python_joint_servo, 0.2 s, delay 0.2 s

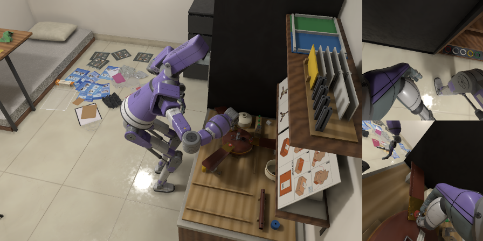R joints 105 71 -71 115 100 -59 -45, 482 -208 882, 21 -5 -98, 17 98 -2, 6, tips 14 32 124, 16 62 125, 7 44 74, -10 40 66. L joints -10 46 0 96 67 -56 18, 122 312 519, -59 -53 -61, -65 -12 75, 96, tips 15 12 123, 21 -106 124, 4 -106 125, -13 -107 122. Torso joints 325. Base. Camera 157 -1440 2181, 0 71 -71, 100 -1 -1
right.servo_j([1.839, 1.238, -1.247, 2.011, 1.745, -1.023, -0.779])
right.gripper.move(0.006)
right.move_thumb(0.014, 0.032, 0.124)
right.move_index(0.016, 0.062, 0.125)
right.move_middle(0.007, 0.044, 0.074)
right.move_ring(-0.010, 0.040, 0.066)
left.servo_j([-0.182, 0.800, -0.007, 1.671, 1.176, -0.975, 0.309])
left.gripper.move(0.096)
left.move_thumb(0.015, 0.012, 0.123)
left.move_index(0.021, -0.106, 0.124)
left.move_middle(0.004, -0.106, 0.125)
left.move_ring(-0.013, -0.107, 0.122)
torso.move(0.325)
base.move(0.000, 0.000, 0.000)

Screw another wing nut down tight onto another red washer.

right.servo_j([1.870, 1.263, -1.301, 2.205, 1.245, -1.005, 0.149])
right.gripper.move(0.004)
right.move_thumb(0.016, 0.033, 0.124)
right.move_index(0.015, 0.061, 0.125)
left.servo_j([-0.181, 0.799, -0.008, 1.669, 1.175, -0.975, 0.308])
